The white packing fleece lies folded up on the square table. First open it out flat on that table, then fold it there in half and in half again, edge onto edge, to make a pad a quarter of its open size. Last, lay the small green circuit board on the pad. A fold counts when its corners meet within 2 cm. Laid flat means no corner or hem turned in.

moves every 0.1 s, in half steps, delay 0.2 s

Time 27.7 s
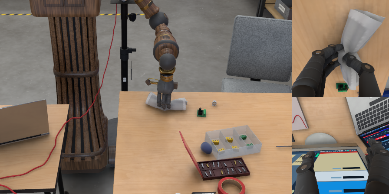C534 R306713549500600500600500507126t500425645i523574647m500574647r477574647e320672632 L530763628500600500524500597010t500514644i523495646m500487648r477494646e522693712

Lt500520501i500481499m500485498r500481499
Lt500518500i500490499m500493499r500489499
Lt500515501r500493500
Lt500512500i500498500
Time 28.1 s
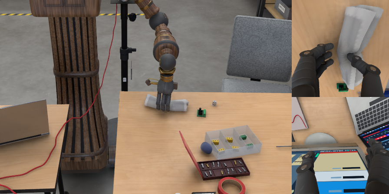C534 R306713549500600500600500507126t500425645i523574647m500574647r477574647e320672632 L530764628500600500524500597042t500529644i523471646m500469646r477472646e522693712

L504486512t500509501
L505464520
L505454524t500504501
L504454522t500499501
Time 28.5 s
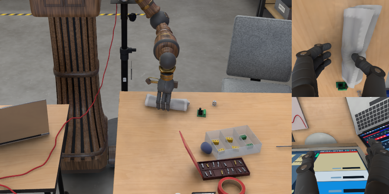C534 R306713549500600500600500507126t500425645i523574647m500574647r477574647e319672632 L531760630500600500524500597053t500539644i523470646m500469646r477469647e525690714

L503468514t500493500m500501500
Lt500492500
hold
hold
